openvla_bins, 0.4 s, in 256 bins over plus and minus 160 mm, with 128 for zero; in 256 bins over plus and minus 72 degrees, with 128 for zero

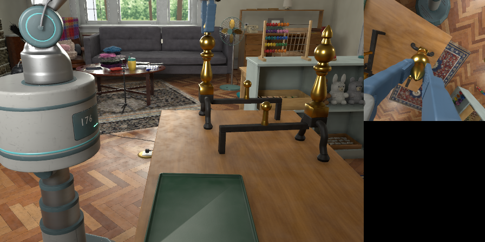R 90 -332 1195, -1 94 33, -20 -33 92, 25. Base. Camera 439, 0 -94 -34

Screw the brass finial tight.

136 129 126 128 204 155 1 128 128 128
